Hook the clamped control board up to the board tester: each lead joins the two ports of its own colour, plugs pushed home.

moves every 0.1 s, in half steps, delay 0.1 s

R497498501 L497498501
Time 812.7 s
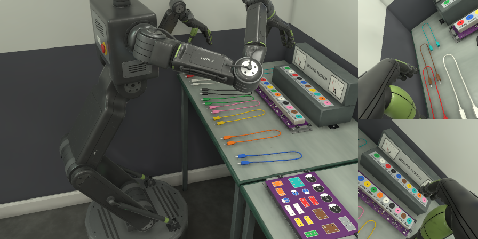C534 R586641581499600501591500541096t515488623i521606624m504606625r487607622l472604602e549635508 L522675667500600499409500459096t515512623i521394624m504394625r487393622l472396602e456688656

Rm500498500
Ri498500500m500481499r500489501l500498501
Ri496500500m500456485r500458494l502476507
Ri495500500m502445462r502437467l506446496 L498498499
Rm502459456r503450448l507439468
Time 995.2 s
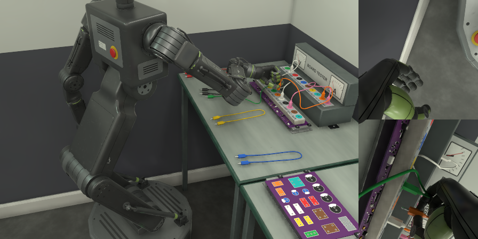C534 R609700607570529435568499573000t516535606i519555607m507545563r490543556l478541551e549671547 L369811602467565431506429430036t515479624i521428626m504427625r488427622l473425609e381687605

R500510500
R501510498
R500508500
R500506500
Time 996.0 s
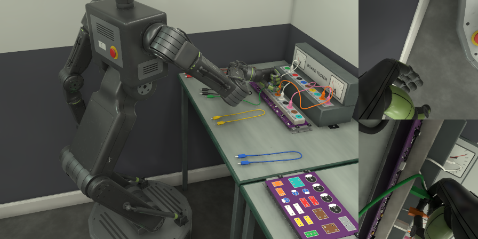C534 R610703607570529435568498573000t516535606i519555607m507545563r490543556l478541551e548672548 L368811602467565431506429430036t515479624i521428626m504427625r488427622l473425609e381687605

hold
R498510499
R501500498
hold
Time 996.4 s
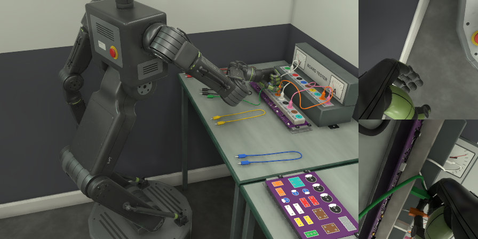C534 R609703608570529435568498573000t516535606i519555607m507545563r490543556l478541551e548672548 L368811602467565431506429430036t515479624i521428626m504427625r488427622l473425609e381687605

hold
hold
hold
hold
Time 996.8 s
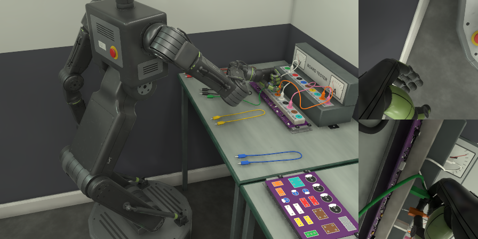C534 R609702607570529435568499573000t516535606i519555607m507545563r490543556l478541551e548672548 L369811602467565431506429430036t515479624i521428626m504427625r488427622l473425609e381687605

R498492499
R498484499
R500486500
hold
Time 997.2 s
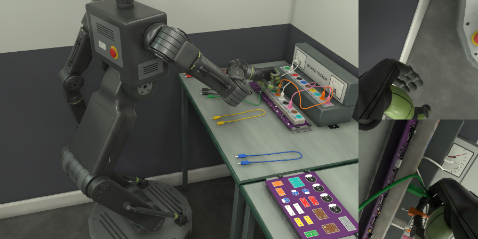C534 R609701607570529435568499573000t516535606i519555607m507545563r490543556l478541551e548671547 L369811602467565431506429430036t515479624i521428626m504427625r488427622l473425609e381687605

R500496500
hold
hold
hold
R501500498503500495500
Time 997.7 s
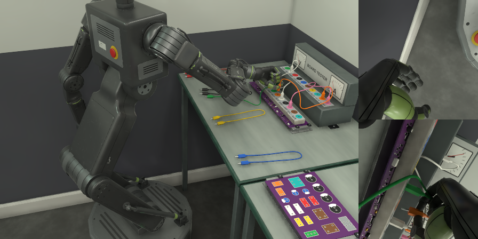C534 R609700607570529435568499573000t516535606i519555607m507545563r490543556l478541551e548671547 L369811602467565431506429430036t515479624i521428626m504427625r488427622l473425609e381687605

R501502498512500489500
R501504498515498488500
R501504498508498491500
R501506498503500495500
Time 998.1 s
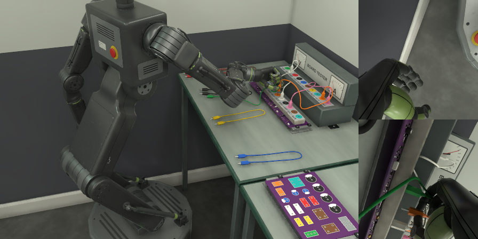C534 R610701607573528437567488573000t516535606i519555607m507545563r490543556l478541551e547673546 L369811602467565431506429430036t515479624i521428626m504427625r488427622l473425609e381687605

R500508500
R500506500
R500506500
R500506500
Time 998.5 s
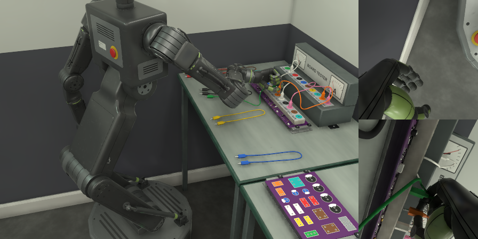C534 R610703607573528437568487573000t516535606i519555607m507545563r490543556l478541551e547673546 L369811602467565431506429430036t515479624i521428626m504427625r488427622l473425609e381687605

R500506500
R498506499
R498506499
R500506500
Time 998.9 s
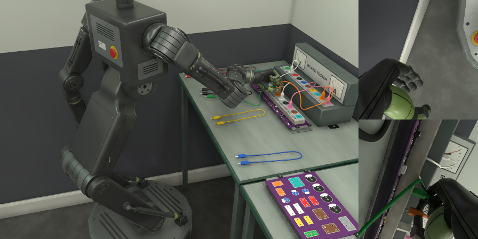C534 R610703607573528437568487573000t516535606i519555607m507545563r490543556l478541551e546673547 L368811602467565431506429430036t515479624i521428626m504427625r488427622l473425609e381687605

R500506500
hold
hold
R500506500512500508500t505524484i505478484
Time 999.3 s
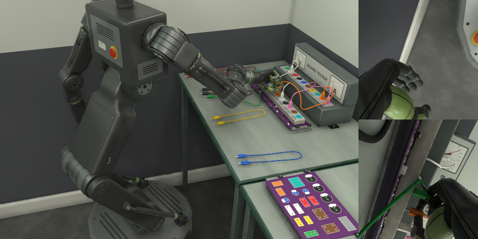C534 R610703607573528437568487573000t516535606i519555607m507545563r490543556l478541551e546673547 L368811602467565431506429430036t515479624i521428626m504427625r488427622l473425609e381687605

R500508500524498515500t505525483i505477483
R499510497525498513500t506526483
R499514497521500508500i505477482
R497520498514500504500
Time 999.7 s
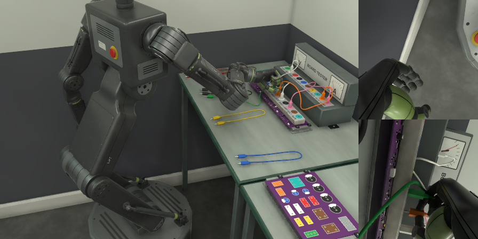C534 R610704608570544444568480570000t513536606i519555607m507545563r490543556l478541551e547674543 L369811602467565432506429430036t515479624i521428626m504427625r488427622l473425609e381687605

R492524497507498500500
R490528496507498497500
R492530495504500498500
R490534494501500498500
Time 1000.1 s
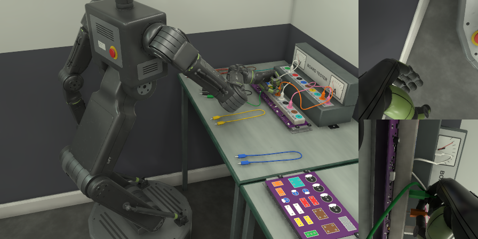C534 R609706608572545447568474569000t512537605i519556607m507545563r490543556l478541551e546675542 L368811602467565432506429430036t515479624i521428626m504427625r488427622l473425609e381687605

R488534492500500500500
R491532492
hold
hold
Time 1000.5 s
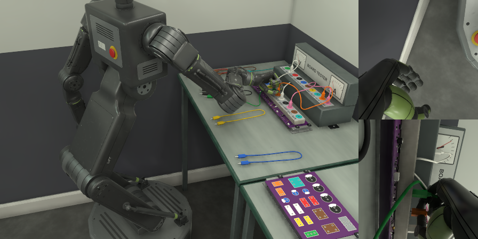C534 R609707607572545448567471568000t511538604i519556608m507545563r490543556l478541551e545676542 L368811602468565432506429430036t515479624i521428626m504427625r488427622l473425609e381687605

R492530490
R490532486
hold
hold
hold
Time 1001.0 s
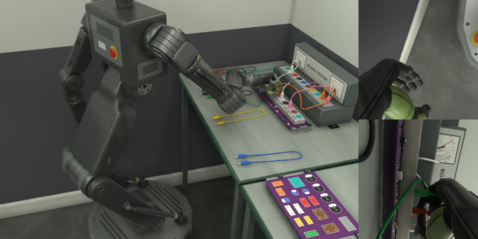C534 R609708607572546448568471568000t512539604i519558608m507545563r490543556l478541551e545676541 L368811602468565431506429430036t515479624i521428626m504427625r488427622l473425609e381687605

R495520492492498505500
R498512496491498506500
R501506498491498506500
R503502499491500506500
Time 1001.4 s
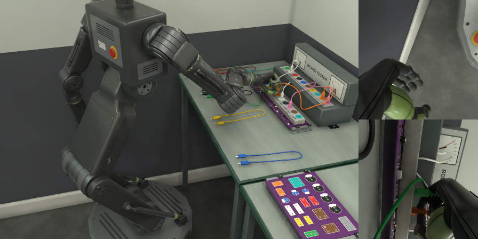C534 R609707607571546447568475569000t513539604i519558608m507545563r490543556l478541551e545676541 L368811602467565431506429430036t515479624i521428626m504427625r488427622l473425609e381687605

R505496503491500506500
R507492504492498505500
R505492503
hold
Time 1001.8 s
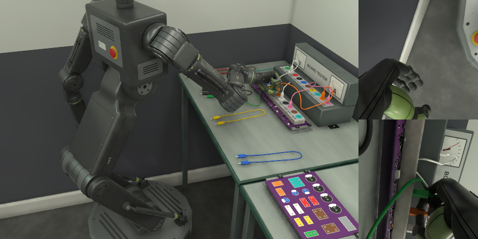C534 R609707607569546445569480570000t514537605i519556608m507545563r490543556l478541551e546675542 L369811602467565431506429430036t515479624i521428626m504427625r488427622l473425609e381687605

hold
R500500500500500500500
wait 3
Rt507523485i505477483
Rt505513492i502487491m499499504r500499503l501499503
Rt504499499i499502498m499498508r500499504l501498507
Rt503492503i498510500m500500507r500498508l500499505
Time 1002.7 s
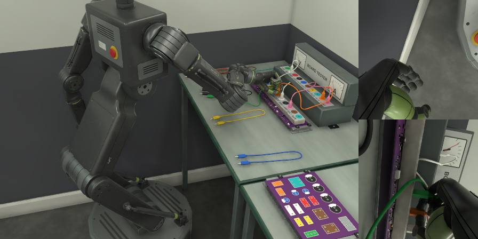C534 R609707607569547445569480570000t514536605i520556608m506544565r490542558l479541552e546675542 L369811602467565431506429430036t515479624i521428626m504427625r488427622l473425609e381687605

Rt503490503i498511500m500500507r500499504l500499503
Rt503490503i499509501l500500502
Rt501497499i499503500m500500505r500500502
Rt500501498i500499500m500500504l500500502
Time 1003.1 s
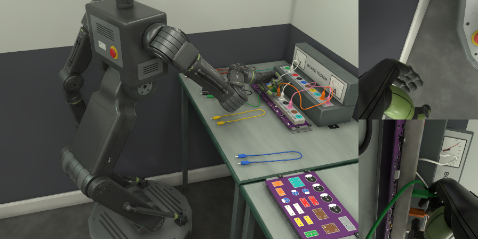C534 R609707607570547445568480570015t518526608i517567608m506544574r490541563l478539557e546675542 L369811602467565431506429430036t515479624i521428626m504427625r488427622l473425609e381687605

Rr500500502
Rr500500502
R502494501t500501500l501500501
R500480504m499501501
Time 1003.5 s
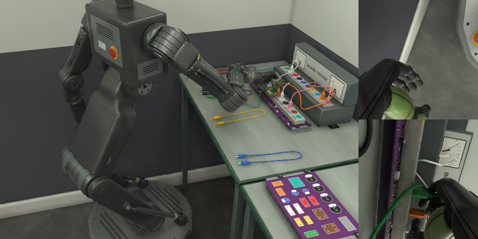C534 R609707608570546445568480570012t517527606i517566608m507543576r490541566l478539559e546675542 L368811602467565431506429430036t515479624i521428626m504427625r488427622l473425609e381687605

R494464510
R484450514m500500499
R474446512500498504500m500500498
R464458501500490514500
